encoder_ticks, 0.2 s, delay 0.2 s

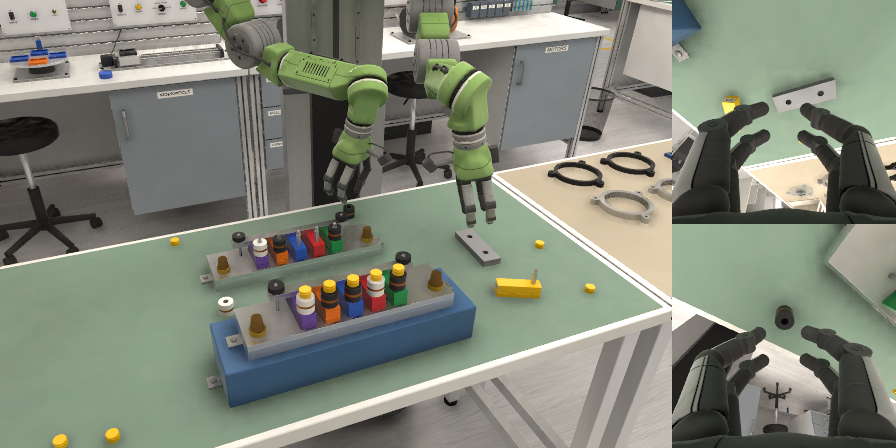R joints -44 -61 95 54 44 -126 133, 249 -40 66, -15 -15 -98, 71 -71 0, 38, tips 18 -27 147, 18 27 147, -18 27 147, -18 -27 147. L joints -11 -23 74 53 34 -129 43, 479 178 114, 5 21 -98, -98 20 0, 34, tips 18 25 147, 18 -25 147, -18 -24 147, -18 25 147. Torso joints 770. Base. Camera 1384 -276 680, -84 16 -52, 19 98 0
1552,1359,3128,2666,2548,619,3560,38,18,-27,147,18,27,147,-18,27,147,-18,-27,147,1927,1789,2886,2648,2430,579,2532,34,18,25,147,18,-25,147,-18,-24,147,-18,25,147,770,0,0,2048

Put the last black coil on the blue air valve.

1552,1366,3115,2664,2540,630,3553,38,18,-27,147,18,27,147,-18,27,147,-18,-26,147,1927,1789,2886,2648,2430,579,2532,34,19,25,146,18,-25,147,-18,-25,147,-18,25,147,770,0,0,2048
